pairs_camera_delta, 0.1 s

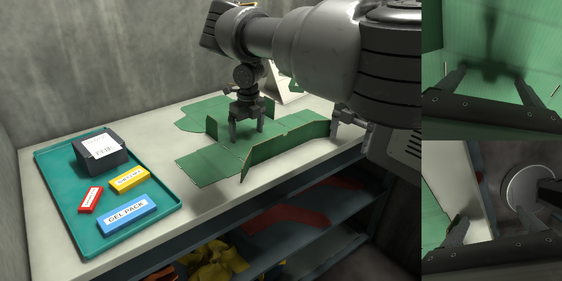R 417 2 890, 5 85 53, 54 42 -73, 96. L 118 -22 972, 4 84 55, 85 -32 43, 100. Base. Camera 523, -4 -84 -54

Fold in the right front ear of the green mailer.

R: position x=-1 y=+0 z=+5 rotation rx=-0.2 ry=+0.1 rz=-0.1 | L: position x=+0 y=+14 z=+8 rotation rx=-0.1 ry=+0.1 rz=-0.1 grip=+1 | base forward=+0 left=+0 turn_left=+0.0
